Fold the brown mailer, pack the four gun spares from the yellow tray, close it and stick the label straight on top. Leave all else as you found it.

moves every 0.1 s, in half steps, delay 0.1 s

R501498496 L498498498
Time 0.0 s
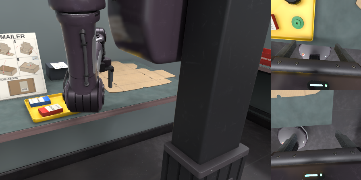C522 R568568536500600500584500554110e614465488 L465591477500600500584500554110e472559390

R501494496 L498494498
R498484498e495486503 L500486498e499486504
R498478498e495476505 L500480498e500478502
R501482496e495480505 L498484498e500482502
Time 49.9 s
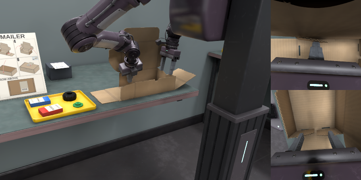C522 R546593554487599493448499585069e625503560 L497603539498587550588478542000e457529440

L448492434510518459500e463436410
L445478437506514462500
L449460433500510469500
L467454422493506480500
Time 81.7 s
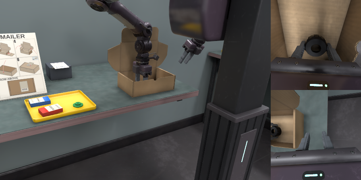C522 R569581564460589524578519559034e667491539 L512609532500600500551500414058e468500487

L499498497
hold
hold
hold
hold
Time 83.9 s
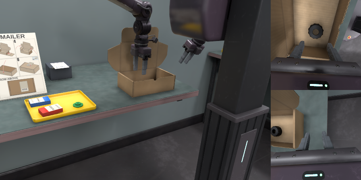C522 R569581564460589524578519559034e667491539 L508585528500600500557500418063e460488482

L410500425500474500500
L409510422500484500500
L411514423500490500500e456496402
L412514424e464492400
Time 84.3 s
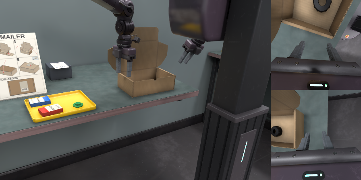C522 R569580564460589524578519559034e667491539 L488585512500600500570500429063e447487462

L411514426500498500500e473492400
L410516425e481496398
L410516425e492500404
L410516425e498498406
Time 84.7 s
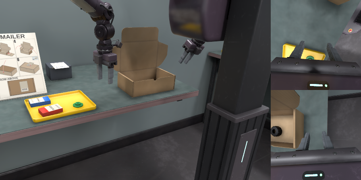C522 R569581564460589524578519559034e667491539 L468589496500600500571500430063e440486439

L411516426e504498411
L412516424e510500420
L418514430e512500433
L449510456
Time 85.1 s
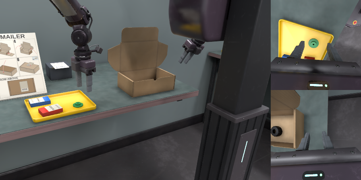C522 R569580564460589524578519559034e667491539 L448593479500600500571500430063e441485418

hold
hold
hold
L503498499
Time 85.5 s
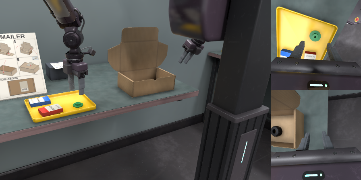C522 R569581564461589524578519559034e667491539 L444594476500600500571500430063e442485413

hold
hold
L503498499
hold
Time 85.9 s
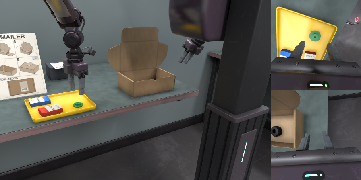C522 R569580564461589524578519559034e667491539 L444594476500600500571500430063e442485413

hold
hold
L502536501
L501572503
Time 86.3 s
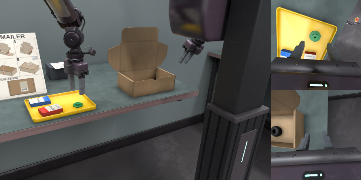C522 R569580564460589524578519559034e667491539 L444594476500600500571500430063e442485413

L501572503
L499550502
L501526498
hold
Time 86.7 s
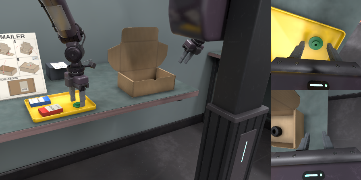C522 R568581564461589524578519559034e667491539 L444609477500600500571500430063e441489420

hold
L501498498500500500460
L500498500500500500460
L500498500500500500460
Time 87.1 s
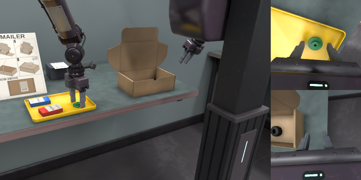C522 R569580564461589524578519559034e667491539 L444609477500600500571500430063e441490421

hold
hold
L501498498500500500460
L503498499500500500460
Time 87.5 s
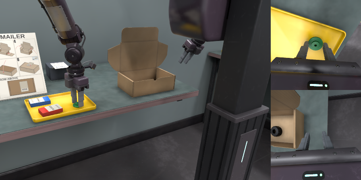C522 R569581564461589524578519559034e667491539 L444609477500600500571500430033e441490421

hold
hold
hold
hold
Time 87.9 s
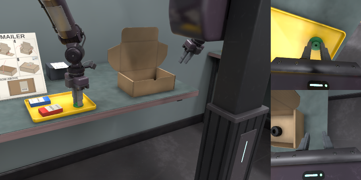C522 R569581564461589524578519559034e667491539 L444609477500600500571500430023e441490421

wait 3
L503458499
L509418505
L536418526
L565440548e493486540
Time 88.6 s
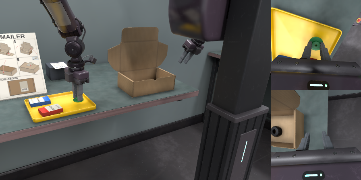C522 R568581564461589524578519559034e667491539 L445600478500600500571500430023e441487417

L580458564e489486573
L588470571
L591474570
L590476568500502500500
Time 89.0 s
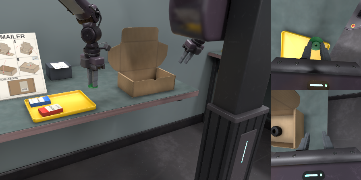C522 R569581564461589524578519559034e667491539 L461590491500600500571500430023e440485429

L590478568500504500500
L590480568500506500500e521500606
L591482570500512500500e530498606
L590486572501516498500e541502606
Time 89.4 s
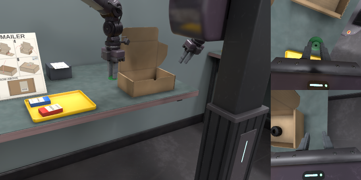C522 R569581564461589524578519559034e667491539 L481585506500600500569500428023e443485451

L591492570501522498500e549502601
L591496570502526501500e561504601
L589498569502522501500e568508594
L583500564501516498500e567508579
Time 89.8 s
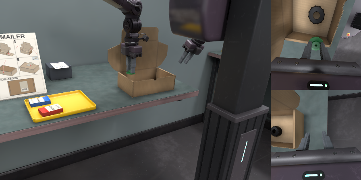C522 R569581564460589524578519559034e667491539 L501583522500600500557500418023e454486474

L552498538501508498500e544506547
hold
L498498496
hold
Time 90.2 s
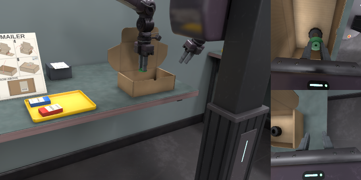C522 R569581564460589524578519559034e667491539 L513583532500600500551500414023e463487485

hold
hold
L501546498
L501590498
